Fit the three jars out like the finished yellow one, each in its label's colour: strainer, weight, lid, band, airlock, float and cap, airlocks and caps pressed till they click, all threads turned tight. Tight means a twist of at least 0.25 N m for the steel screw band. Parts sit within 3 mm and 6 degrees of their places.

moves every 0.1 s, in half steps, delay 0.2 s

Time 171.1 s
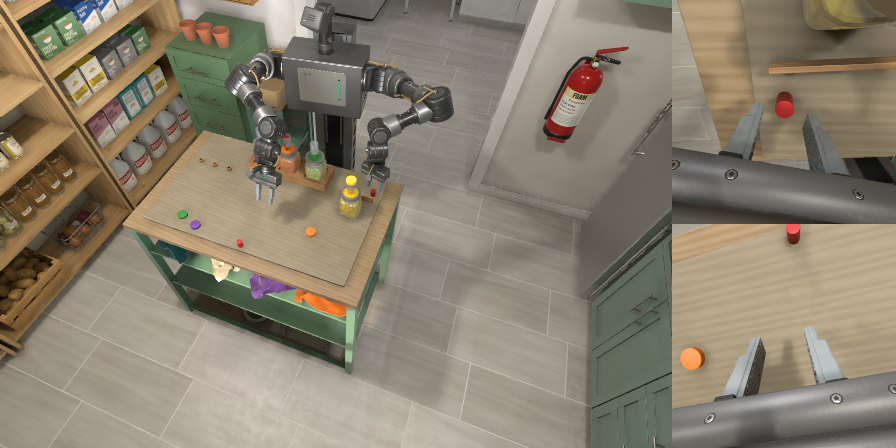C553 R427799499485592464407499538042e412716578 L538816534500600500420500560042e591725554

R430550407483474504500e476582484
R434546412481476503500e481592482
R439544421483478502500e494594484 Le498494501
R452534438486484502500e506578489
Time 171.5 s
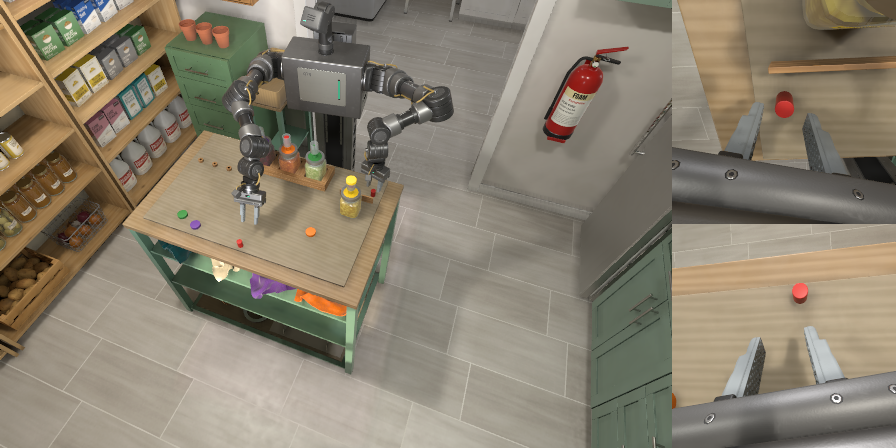C553 R413808481489587451402499521042e406731574 L538816534500600500420500560042e591725554

R468524457490488501500e518562490
R485512476
R495504488
hold
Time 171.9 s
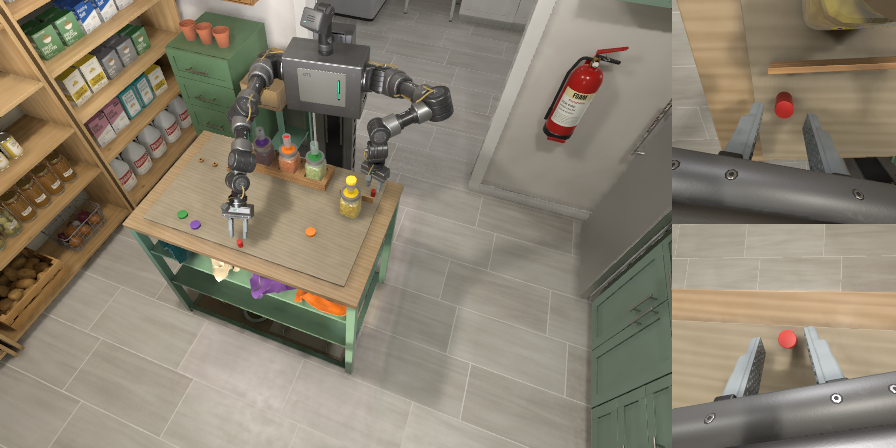C553 R404815469494583444401500510042e407747571 L538816534500600500420500560042e591724555

hold
hold
R500514500
R500526500
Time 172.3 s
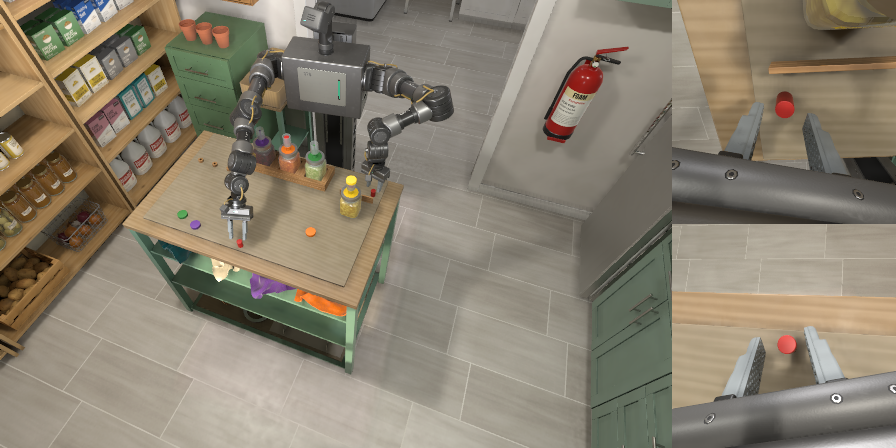C553 R404815469494582443400500510042e409749571 L538816534500600500420500560042e591724554

R500530500
R499522498
R500514500
hold
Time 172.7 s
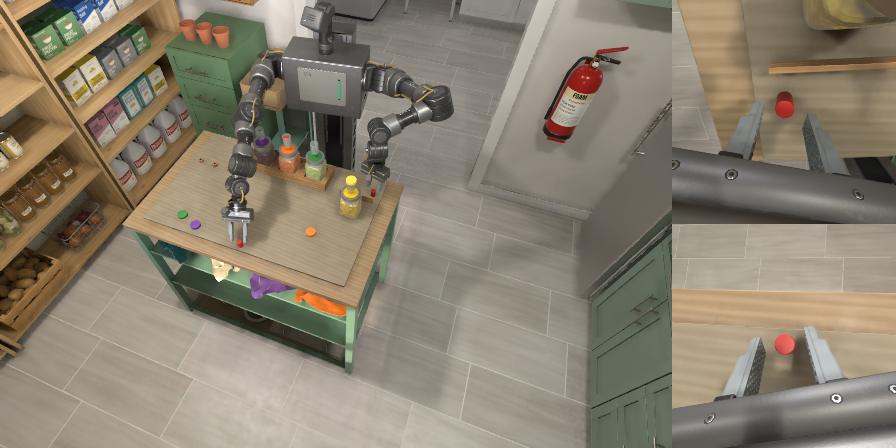C553 R404819468494582443400500510042e410752571 L538816534500600500420500560042e591724554

hold
hold
R500500500500500500476
hold
hold
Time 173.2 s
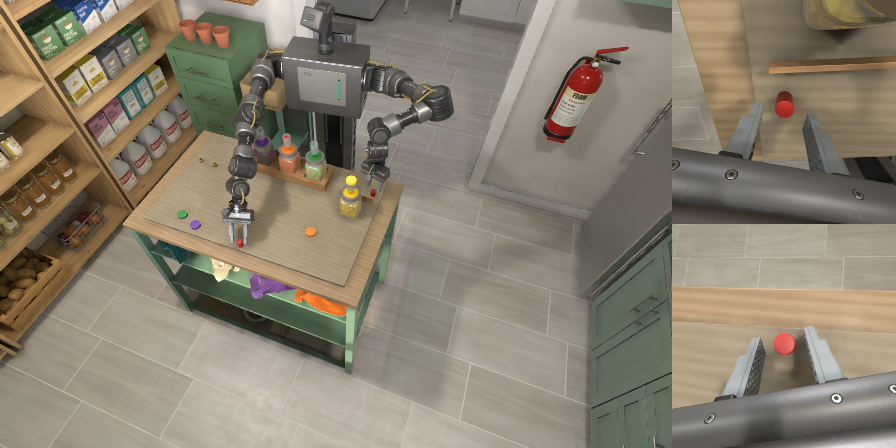C553 R404820468494582443400500510042e411754570 L538816534500600500420500560042e591724554

hold
R498490501
R500476503500502500500
R499462520500508500500
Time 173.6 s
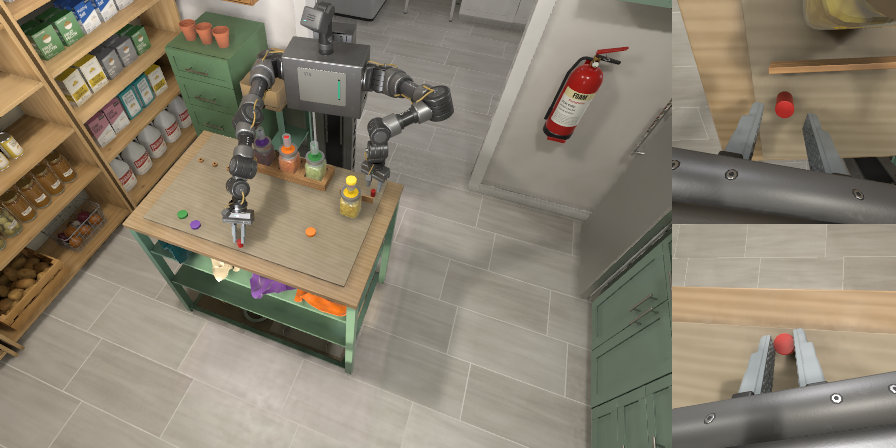C553 R404821468494582443400500510021e411754570 L538816534500600500420500560042e591724554

R504452547500516500500
R505442575500524500500e401420533
R507438597500528500500
R508440607500530500500
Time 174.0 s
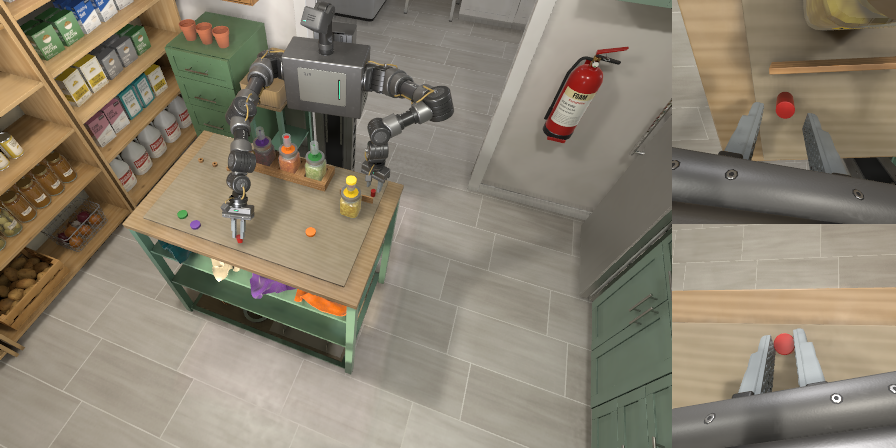C553 R404814472491582444401500516021e402745572 L538816534500600500420500560042e591724554

R508440610502532499500e452432533
R506442611502534499500e472432529
R506442611503534500500e491428526
R508442613503534500500e509412529
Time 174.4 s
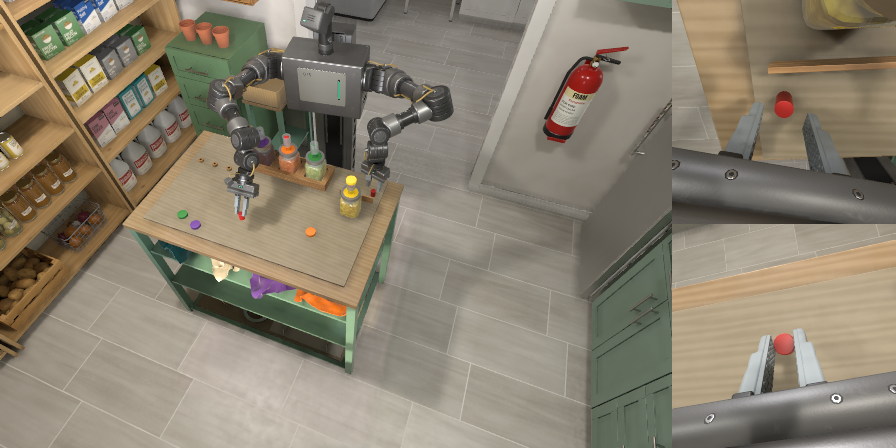C553 R406802492480581445406500535021e387731579 L538816534500600500420500560042e591724555

R508444613503534500500e527396535
R507444615503534500500e541386541
R509444614503534500500e549388547
R506442614503536500500e558388555
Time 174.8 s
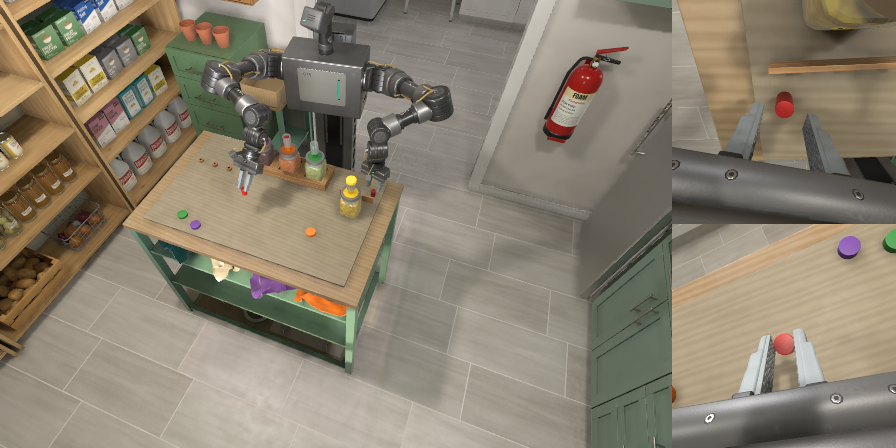C553 R407790514469581451416501555021e387714586 L538816534500600500420500560042e591724555

R506444614503536500500e562394563
R507442615503536500500e562400571
R509442617503536500500e556412573
R507440615503536500500e540428571
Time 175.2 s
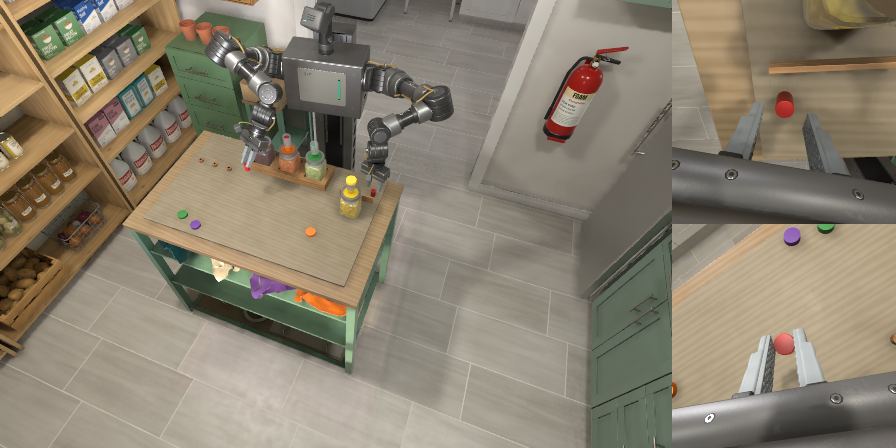C553 R409779536459581459431501572021e397692597 L538816534500600500420500560042e591724554

R509442614503534500500e537434576
R508446610503534500500e540438582
R508448604503532500500e533446577
R509464590502530499500e521464558
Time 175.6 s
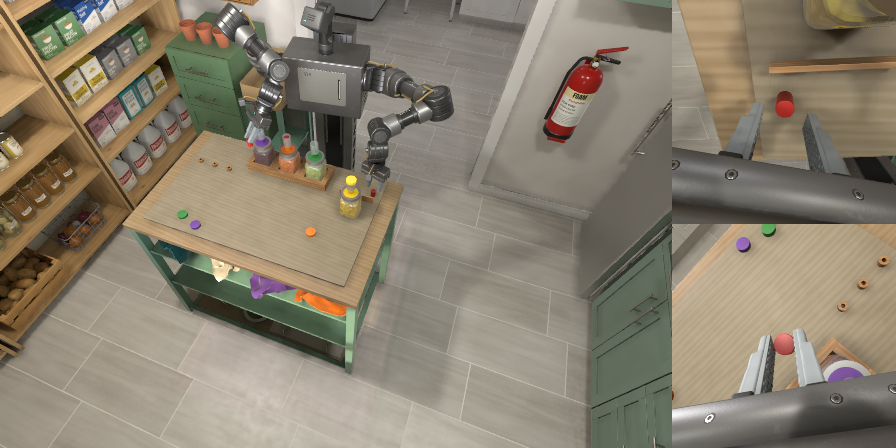C553 R411766562450581471451501587021e408673616 L538816534500600500420500560042e591724554

R506490569502526499500
R501514541503518500500
R500520518503512500500
R501516504
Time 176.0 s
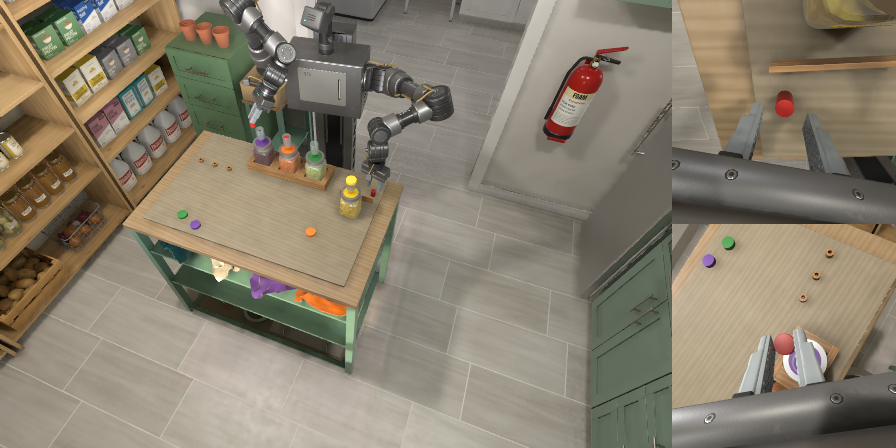C553 R412760578445581481468501595021e411668623 L538816535500600500420500560042e591724555

R503508503502502499500
hold
hold
hold
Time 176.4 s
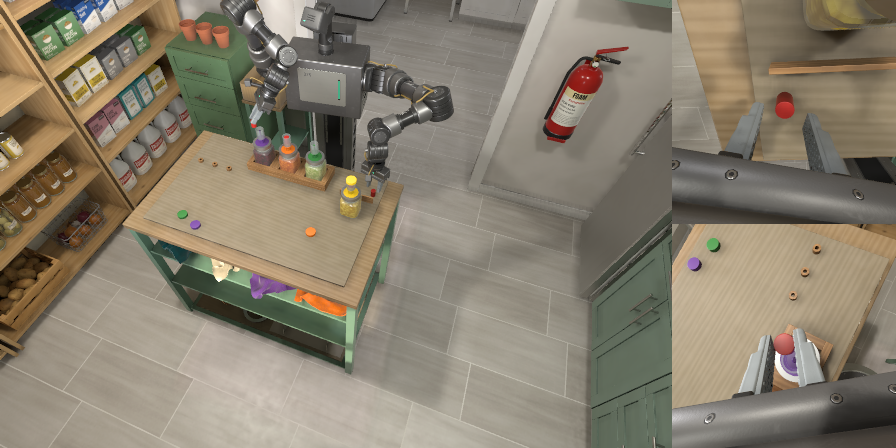C553 R413763579445582484471500596021e411669622 L538816534500600500420500560042e591724555

hold
R511506504 L500514500
R523514509 L500528500
R523524509 L500530500
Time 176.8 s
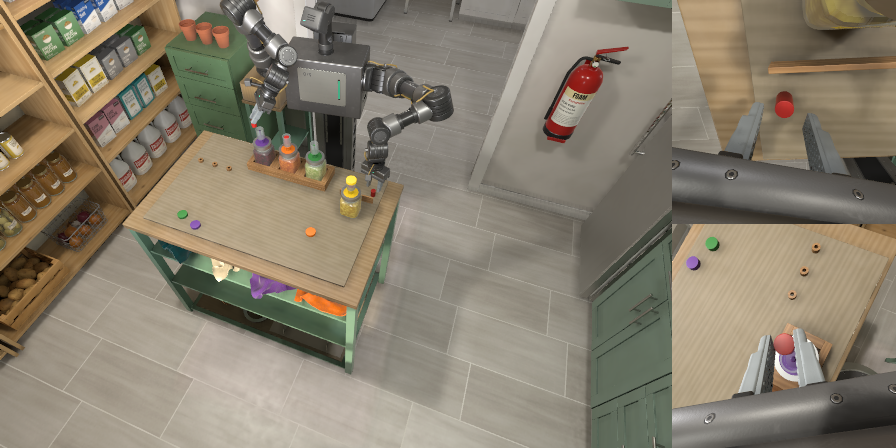C553 R413763580445582484471500596021e411669622 L538816534500600500420500560042e591724554

R515532505 L500522500
R505540503
R501540502 L498504501500500500476
R498532501
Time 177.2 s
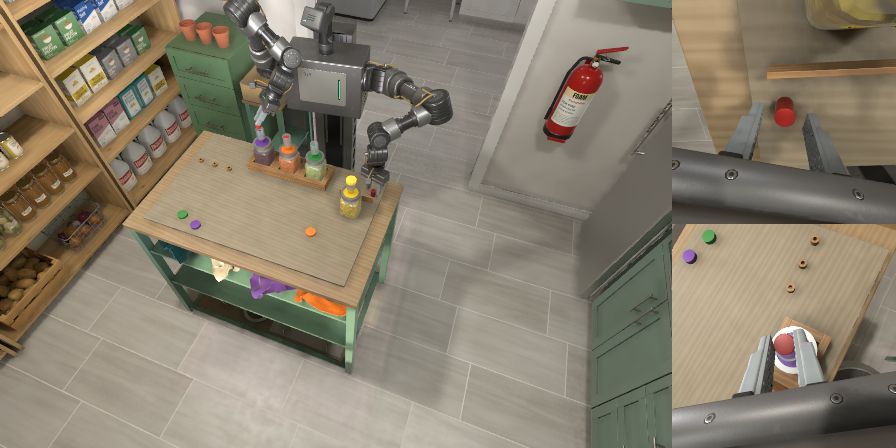C553 R417768581445582484471500596021e415671617 L538821534500600500420500560042e590728553

R500518500
hold
R500502500500500500510
R498500501500500500507
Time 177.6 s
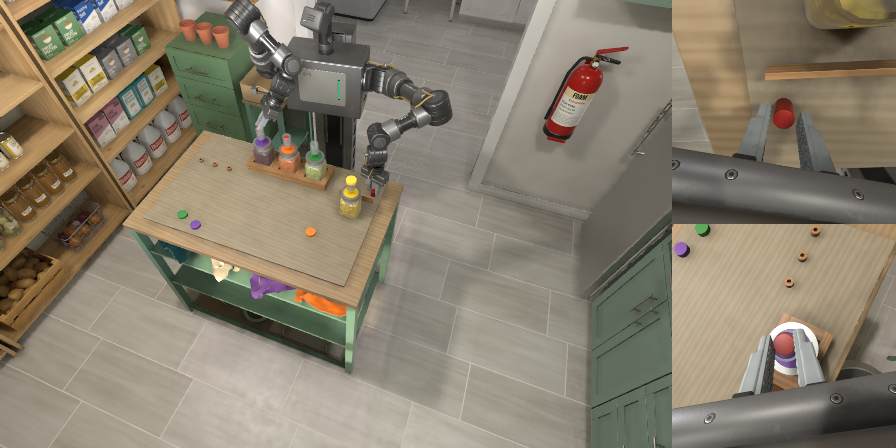C553 R417774581445582484471500596021e415674613 L538821534500600500420500560021e590728553

hold
hold
L500496500
L500482500
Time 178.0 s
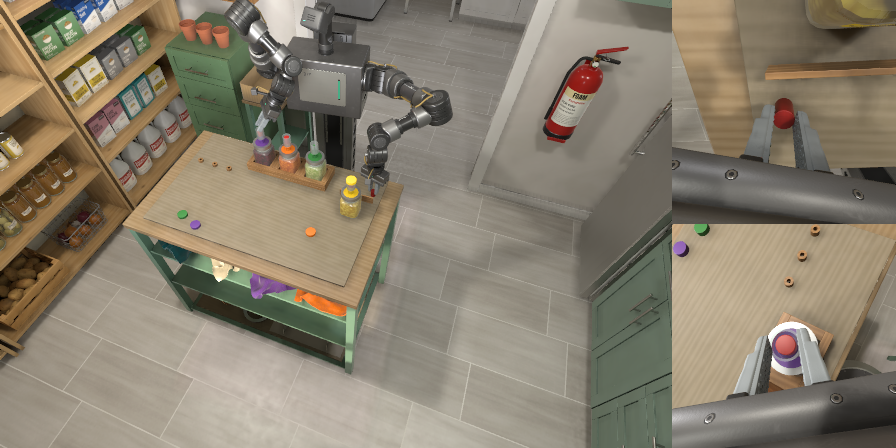C553 R417774581445582484471500596028e415674613 L538821534500600500420500560021e590728553

R500498500 L497464500
R500484500e502488517 L493432504500502500500
R497470497500498500500 L485406507
R487462485499494498500 L469390513500504500500e477416525
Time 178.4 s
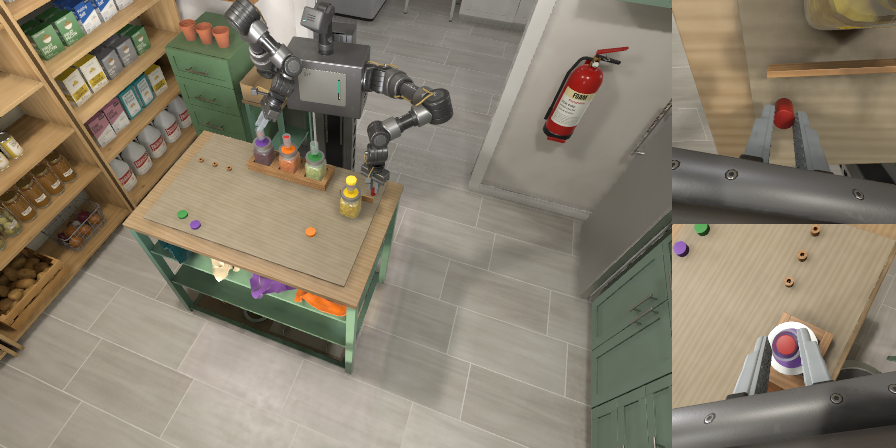C553 R417774581445582484471500596028e415673614 L538817534500600500420500560021e591724555

R474470467500490497532 L456390520e461406528
R456498443500486497500 L439398524502504499500e449414523
R443528422502484499500 L424406529502504499500
R437548409502482499500 L411422532500506500500e429432516
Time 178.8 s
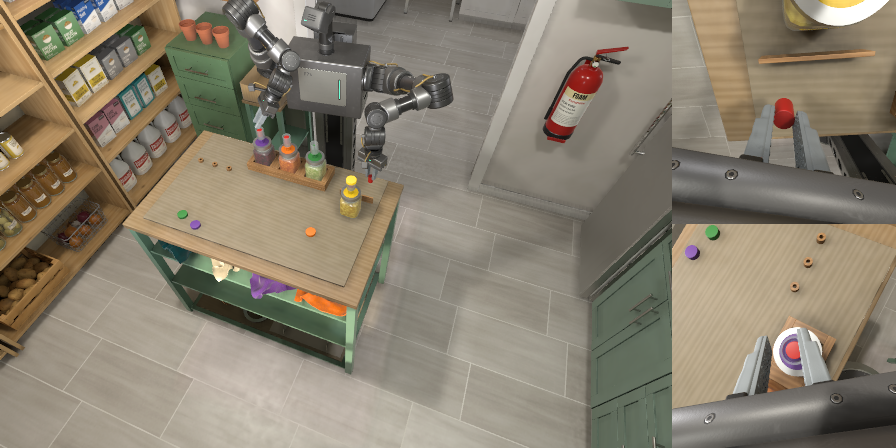C553 R415768578446582482468500595028e412671618 L533798537500600499421500561021e587711559

R434552406500482497500 L405432534e421430521
R433552407500482497500 L402436540500504500500e416438522
R433552410500482497500 L400436544500506500500e416450520
R433552407499480498500e438564459 L399438542501506502500e416458520
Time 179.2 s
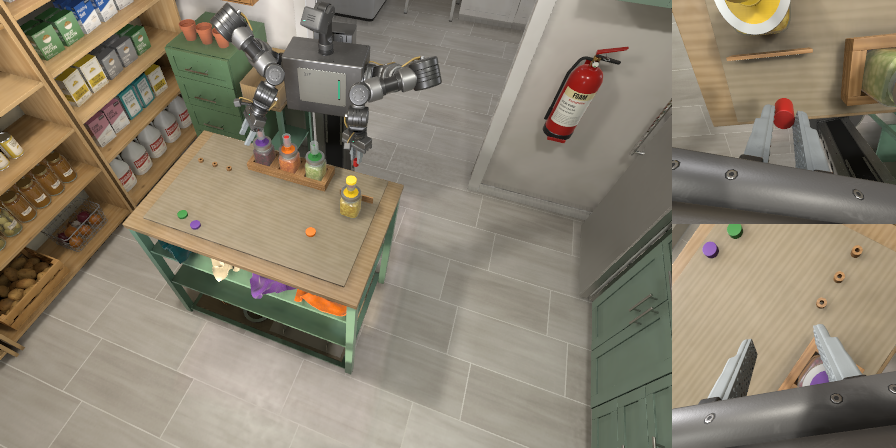C553 R403775561450584477457499590060e401679609 L516781543500600499423500564021e574696563

R434552406499480498500e432572461 L401440538501504502500
R434554406500482497500e430580462 L404442536501504502500
R434554406500482497500e427592465 L408446537500504500500
R434552409500482497500e434594470 L423462533500504500500
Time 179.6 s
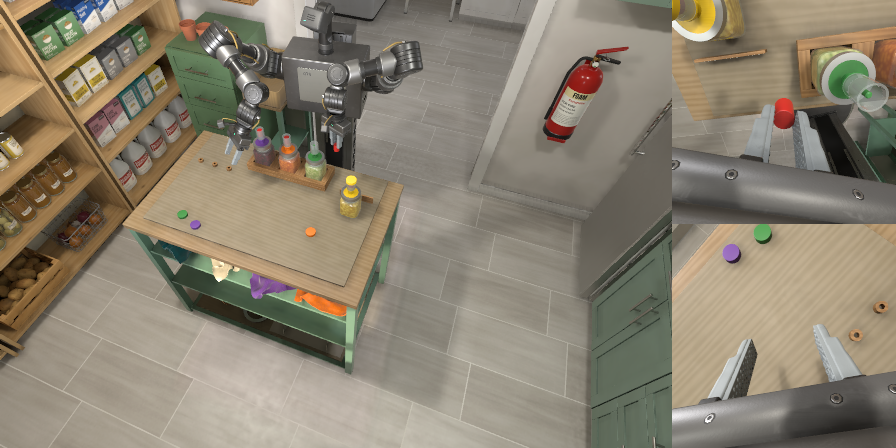C553 R389785543455585472446499584060e389692601 L496769551500600499425500566021e557687567

R435552410499480498500e444596472 L442484524
R434552406499480498500e454598471 L466506513501502502500
R437552406502482499500e468596472 L485522505501502502500
R437552406502482499500e485594468 L498520501
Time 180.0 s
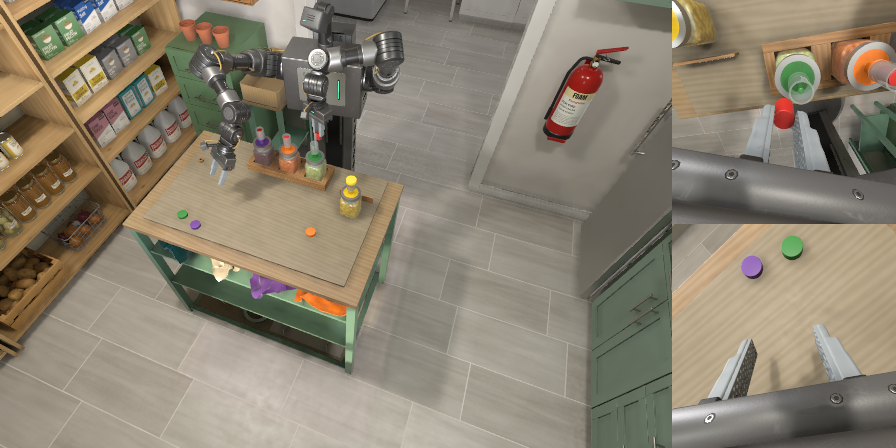C553 R374797523461586467435500576060e374714593 L479761558500600499427501568021e541683572

R437552406500482497500e501588467 L500510500
R437552409499482498500e520584462
R442554418499482498500e540578455
R459556438500486500500
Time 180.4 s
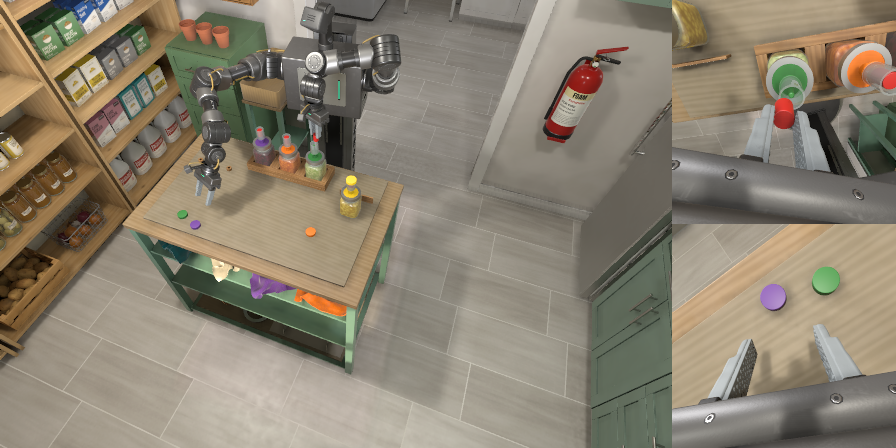C553 R363806506466587465427499568060e373728588 L478764558500600500427500569021e541684570

R477554462500490500500
R494538481499494498500
R499522493
hold
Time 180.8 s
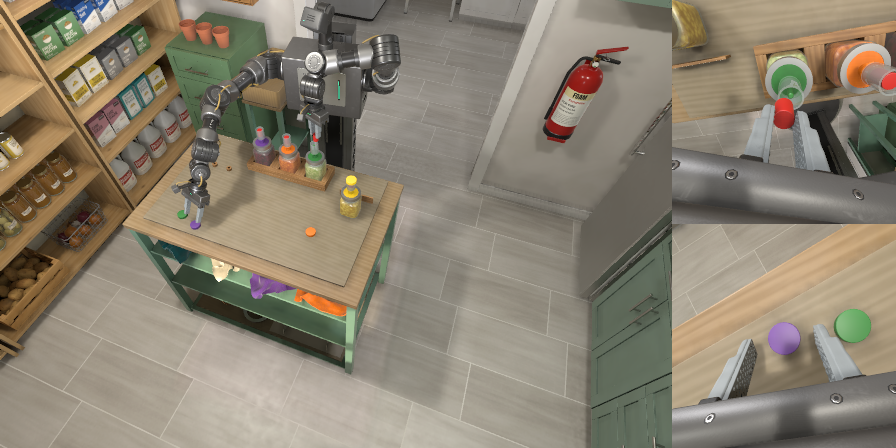C553 R354818494470588462421499561060e381744580 L478764558500600500427500569021e541684570

R500502500
R502500499
hold
hold
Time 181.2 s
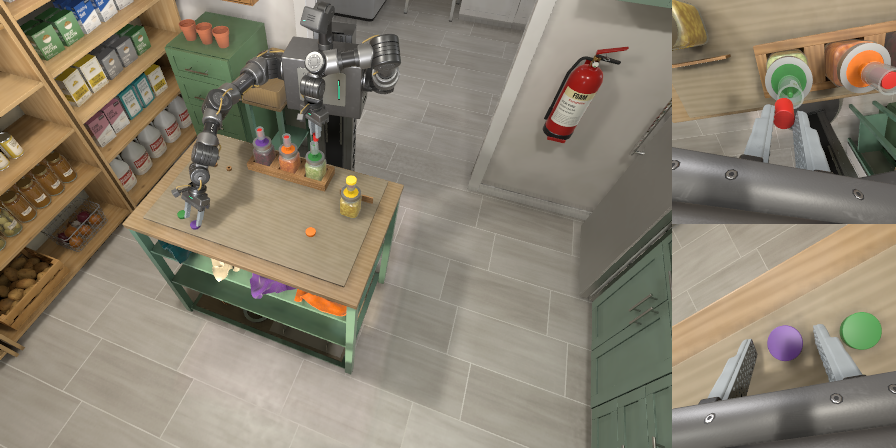C553 R353820493471588462420500560060e381745580 L478764559500600500427500569021e541684570

hold
R500514500 L493508504
R502528499 L484518506
R502534499 L484530503
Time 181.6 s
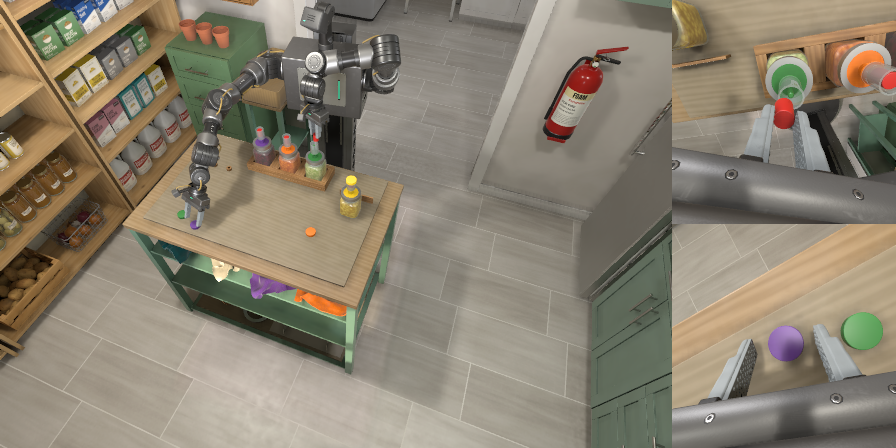C553 R353820493471588461420500560060e381745580 L478764558500600500427500569021e541684570

R500528500 L492538499
R500516500 L500542500
R501506502498500501476 L501538502
L501526502
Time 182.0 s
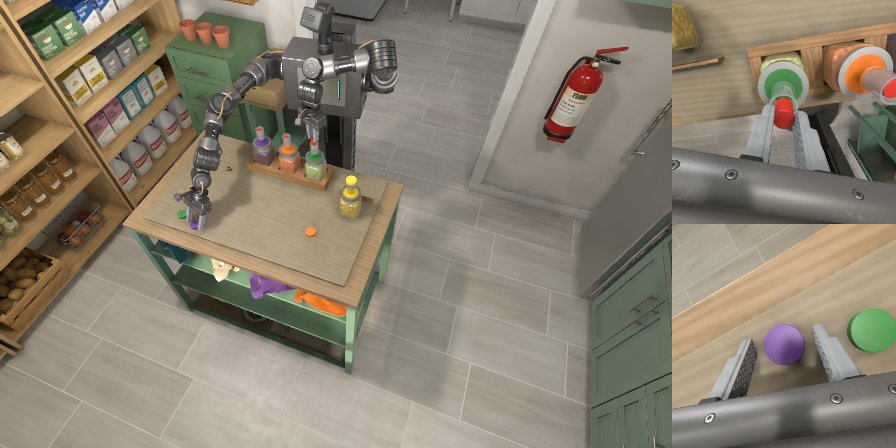C553 R353826493471588462420500560060e382748579 L476770559500600500427500569021e538687568

L500512500
hold
L500502500500500500507
hold
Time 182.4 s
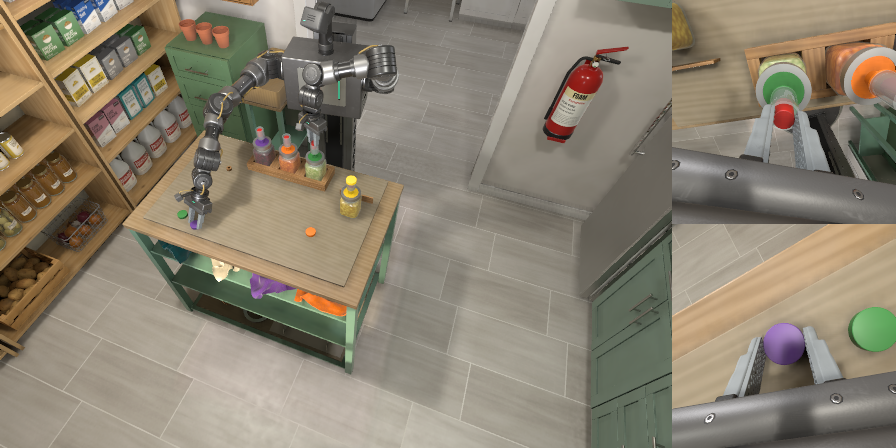C553 R354826493471587461420500560040e381749580 L476775559500600500427500569021e538690565

hold
hold
R500496500
R501484502
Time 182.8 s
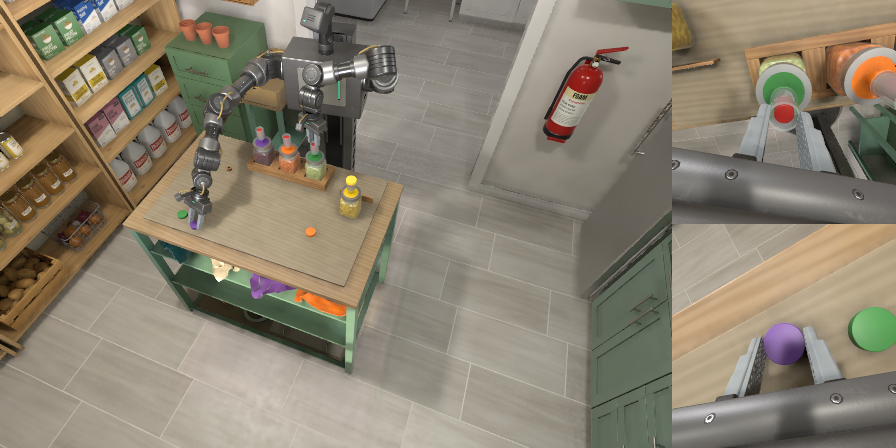C553 R354826493471587461420500560040e381749580 L476775559500600500427500569028e538690565

R505468506500502500500 L501496502
R518454527502508499500 L500484500
R533446551502512499500 L500468497
R547442573500516500500 L500460479497500503500
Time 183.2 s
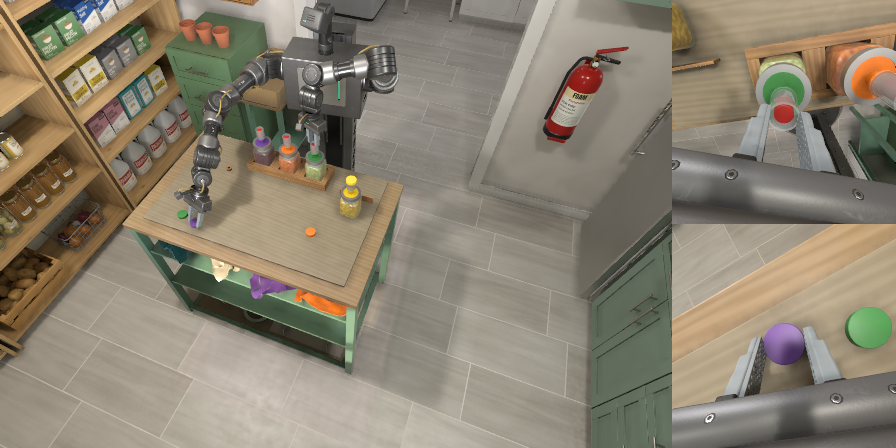C553 R354822494470587461421500561040e380746580 L476775559500600500427500569028e538690565

R555440588500518500500 L499464456495500504532
R560440591500518500500 L497488423494500505500
R563440591503518500500e484438530 L496514398494500505500
R562442589503520500500e505422524 L496532382492498507500
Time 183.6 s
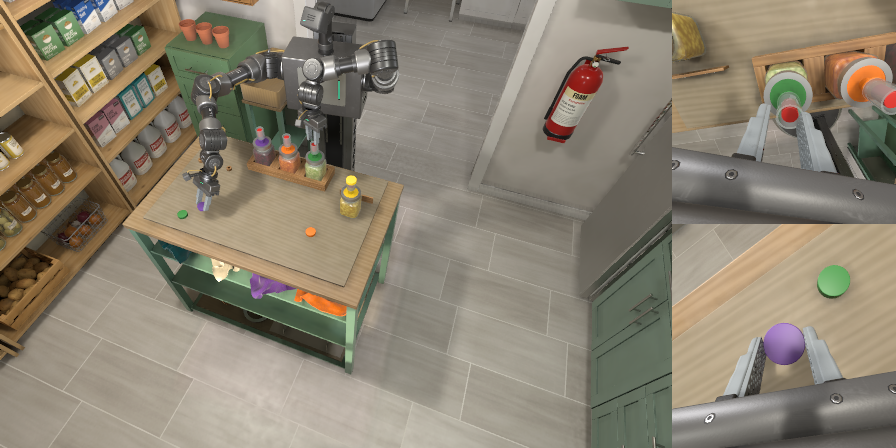C553 R365809511466587464429501570040e369731589 L475768551497600497427500569043e538688567

R560444591503520500500e522406523 L496536379492498507500
R560442594503520500500e534402524 L496538379491500508500
R561440595502520499500e542402527 L494536381491500508500
R561442595502522499500e553400531 L493540382491500508500
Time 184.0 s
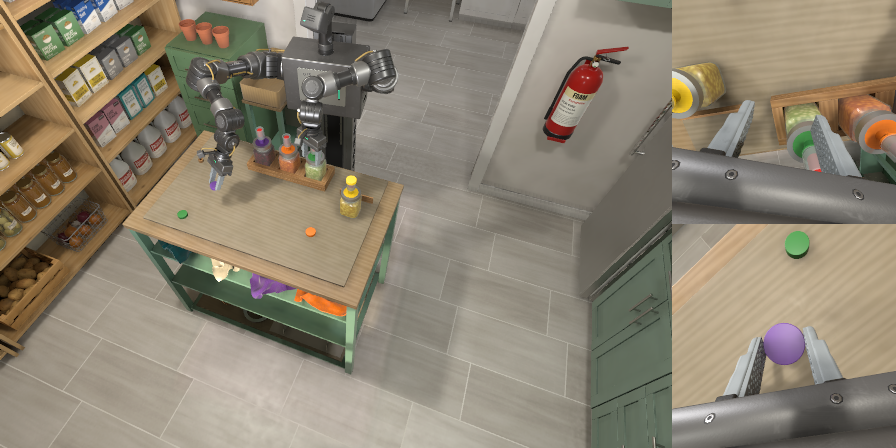C553 R376799526462587469437500578040e370719593 L474774530494600494427500568060e536693563

R561442595503522500500e556404534 L494544381490498506500
R560442594503520500500e560410535 L495556388490498506500
R560442594503520500500e559416541 L495568396491500508500
R560442594502520499500e556422544 L495582409492500507500
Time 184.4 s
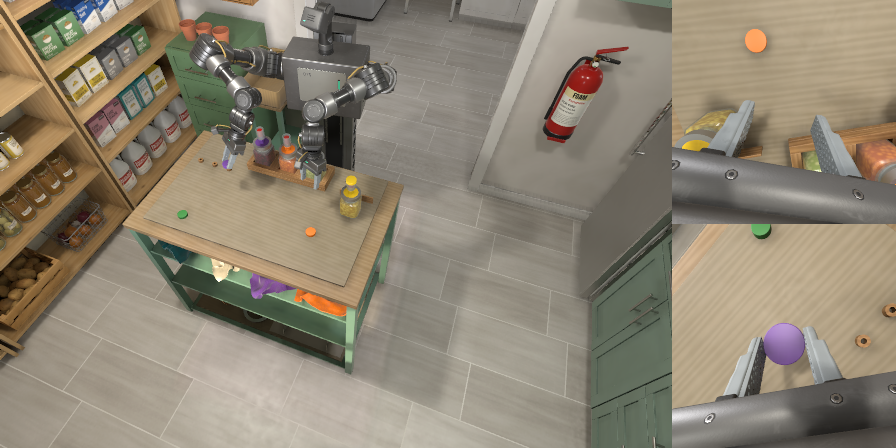C553 R388787545458587474449501586040e379700600 L473782506489599489426500568060e530703557

R562442592502520499500e564422553 L497594423492498507500e480590465
R562442592502520499500e563428557 L496606440491498505500e490592467
R559446589504520499500e554440556 L496612456492500507500e497596469
R551454575504518499500 L498600473e502580477
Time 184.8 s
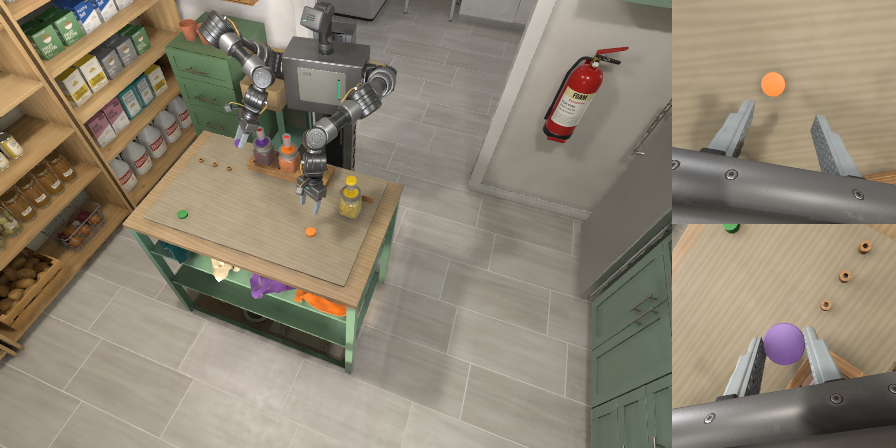C553 R400776563455587480460501592040e391683609 L472799489485598484426500567060e524718550

R538464559503514500500 L499584487497500503500
R524478537 L497554497
R511490519502504499500 L497530500
R505496506
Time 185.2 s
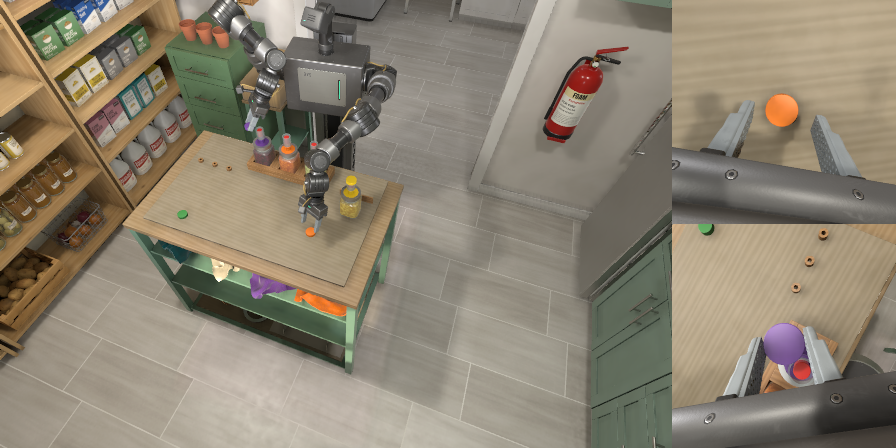C553 R409767577453587485470500595040e399674619 L472817484483597482426500568060e523734546

hold
hold
hold
R505504503
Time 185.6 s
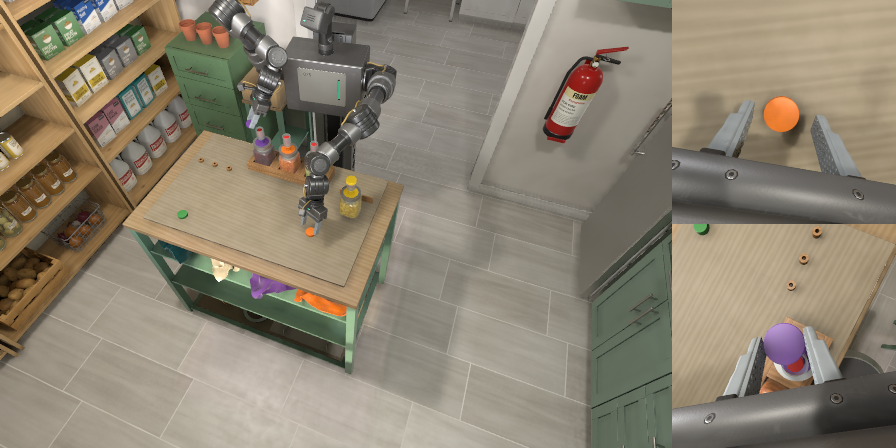C553 R410766578454588486471500596040e400672620 L472820484483597481426500568060e523737545

R510506505 L500500500
R514510507
R518512508
R522516510
R522516510
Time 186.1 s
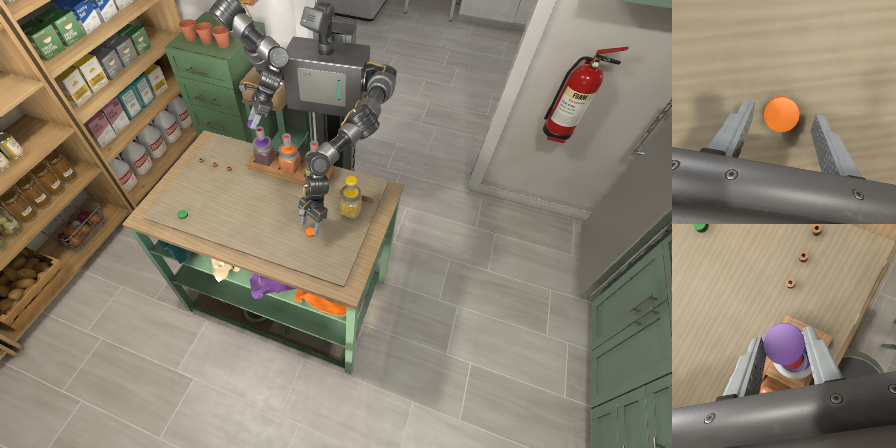C553 R412768579454587486471500596040e402673619 L472820484483597481426500568060e523737545

R518514508
R514514507
R507514505
R501514502
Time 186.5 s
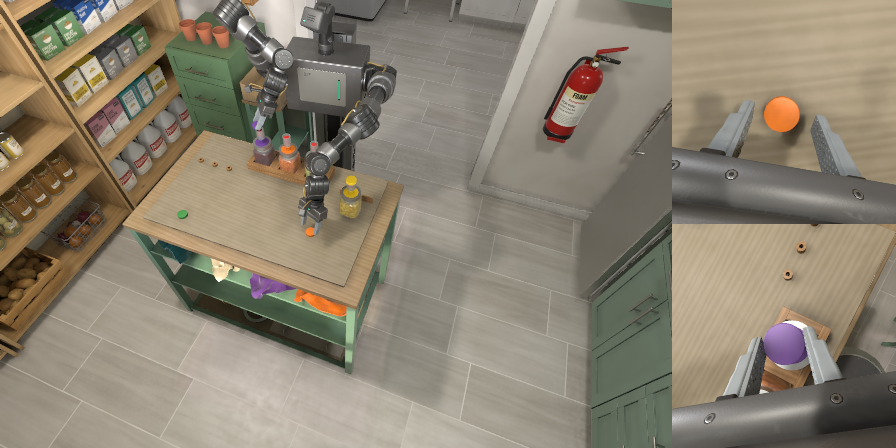C553 R416771581453587486471500596040e405673616 L472820484483597481426500568060e523737545

R500514500
R500514500
R500514500
R500514500
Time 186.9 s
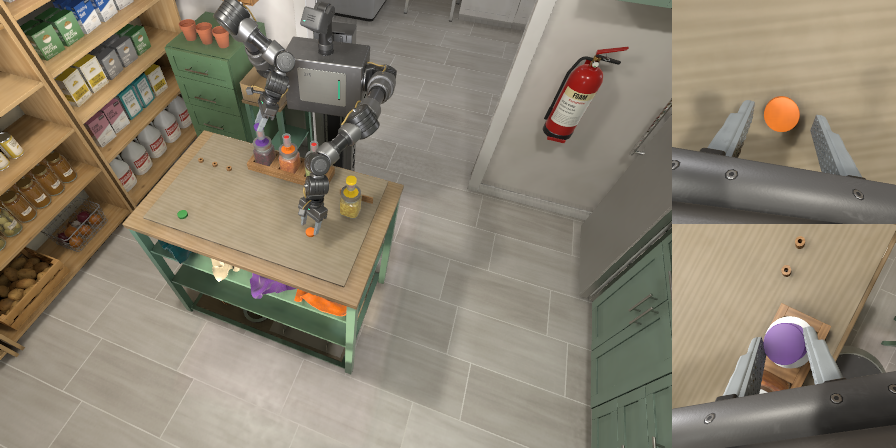C553 R417774581454588486471500596040e405675614 L472820484483597481426500568060e523737545

R500514500
hold
hold
hold
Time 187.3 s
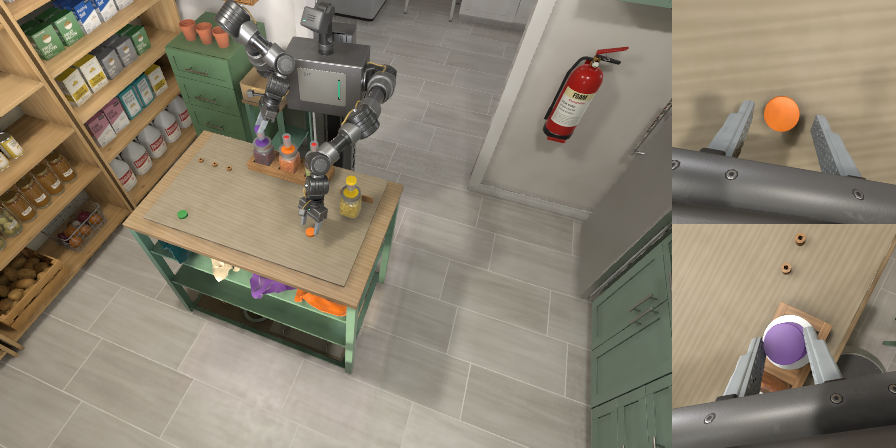C553 R417776581454587486471500596040e406676612 L472820484483597481426500568060e523737545

R498506501500500500490
R497514500
R496520498
R494524500
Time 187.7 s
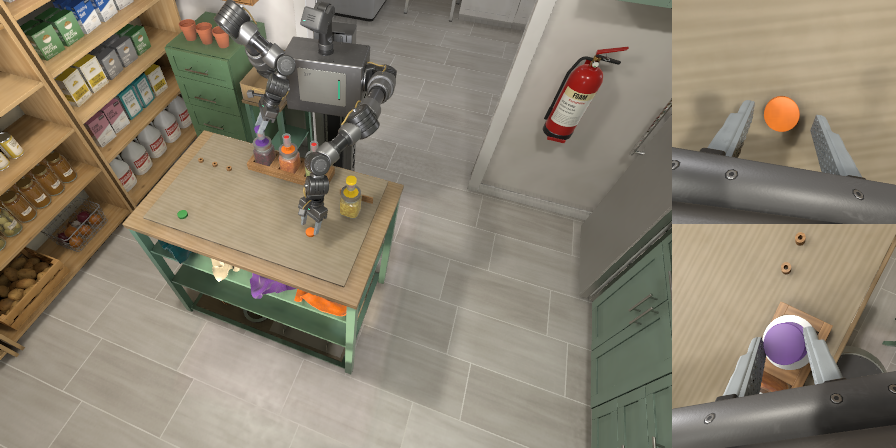C553 R417776581454587486471500596040e406676612 L472820484483597481426500568060e523737545

hold
R494522500
R496514498
R497504500
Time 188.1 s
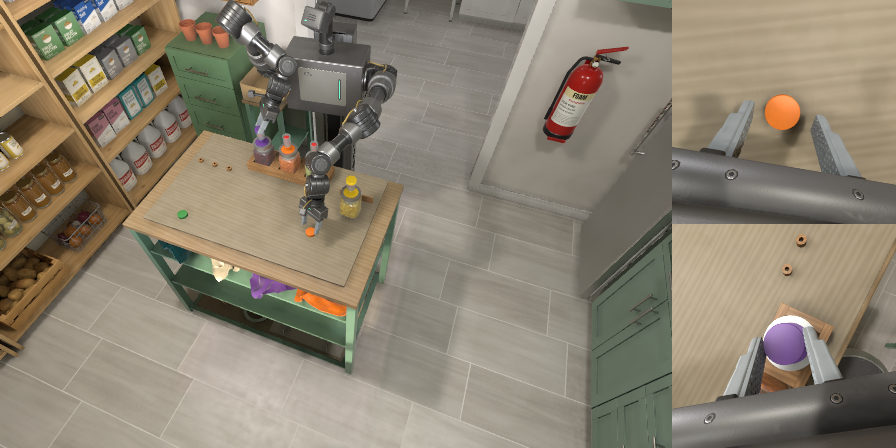C553 R417776581452587485471501596040e406676611 L472819484482597481426500568060e523737545

R498500501
R498496501
hold
R501496502
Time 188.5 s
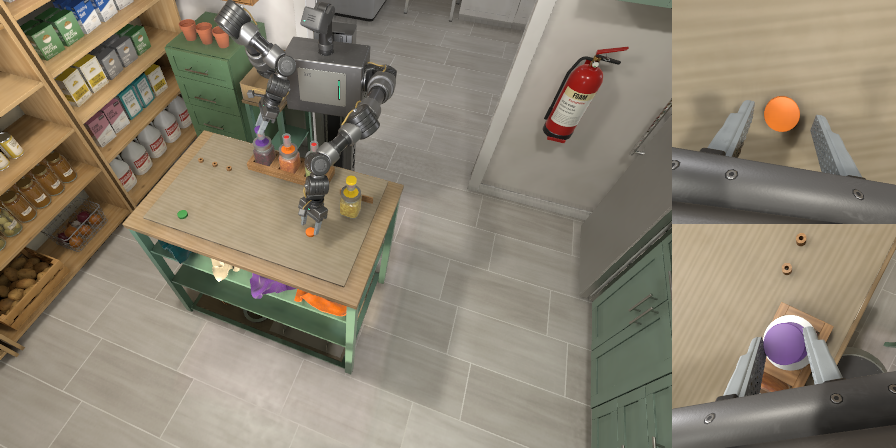C553 R417776581453587486471500596040e406676612 L472820484483597481426500568060e523737545

hold
L501500502
hold
hold
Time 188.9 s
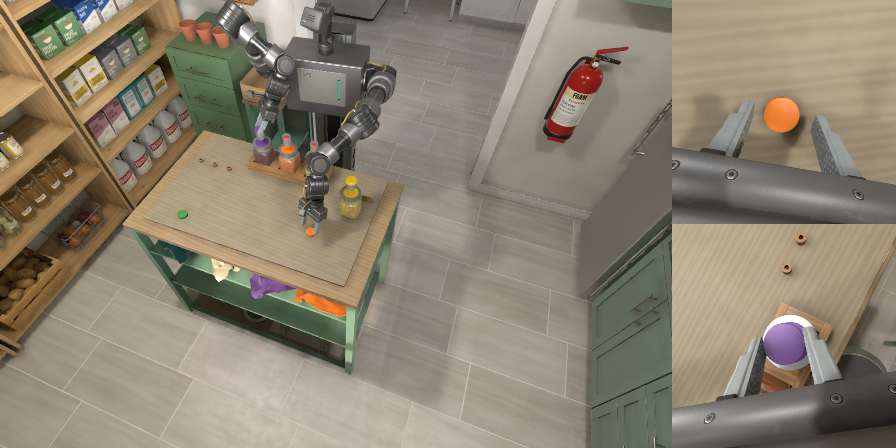C553 R417776581454587486471500596040e405676612 L472820484483597481426500568060e523737545

hold
R501498502 L501514502
R501500502500500500512 L501530502
L501536502
L500528500
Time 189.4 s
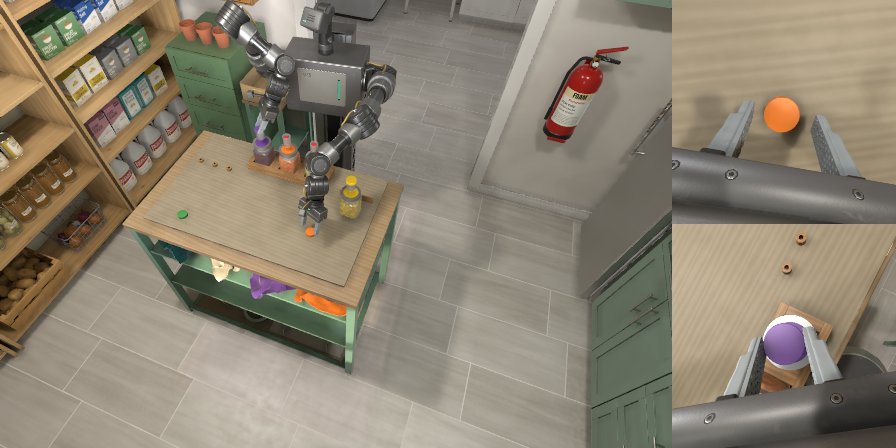C553 R417776581454587486471500596040e406676612 L472822484483597481426500568060e523738545

L500516500
R500498503 L500506500498500501476
R500484503e503488516
R500468500
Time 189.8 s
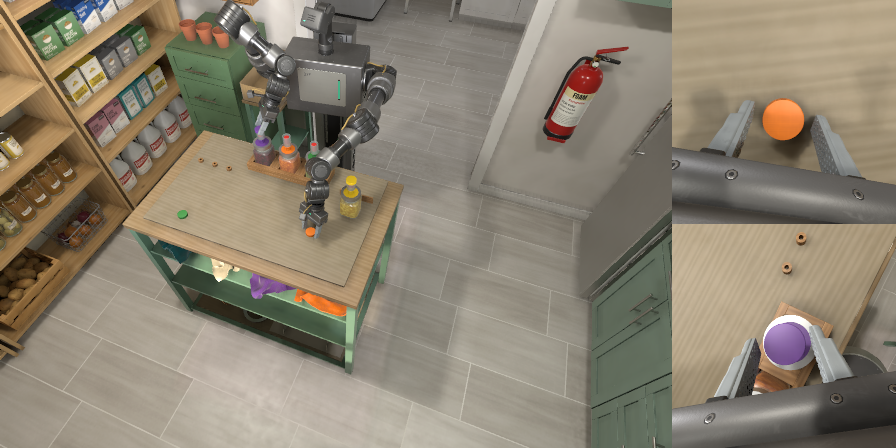C553 R417776581454587486471500596052e406676612 L472827484483597481426500568060e523741544

R493454492500498500500
R483450483502494499500
R461476465500490497500
R444510448500488497508 L497498500
